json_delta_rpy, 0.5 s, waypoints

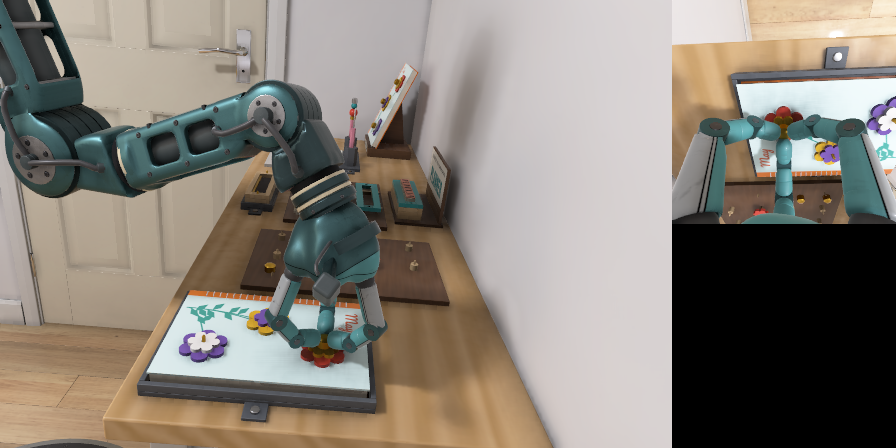R 476 -178 35, 0 0 -100, -77 64 0, 10, tips 0 -14 136, 12 7 136, -11 7 136. Camera 407 -625 371, 14 91 -40, 99 -12 9

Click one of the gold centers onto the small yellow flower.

{"arm": {"position": {"x": 0.1, "y": -0.2, "z": -13.1}, "grip": 0.00, "thumb": {"thumb_x": 0.0, "thumb_y": 13.4, "thumb_z": -10.5}, "index": {"index_x": -20.0, "index_y": -11.0, "index_z": -18.0}, "middle": {"middle_x": 19.0, "middle_y": -11.0, "middle_z": -17.9}}}
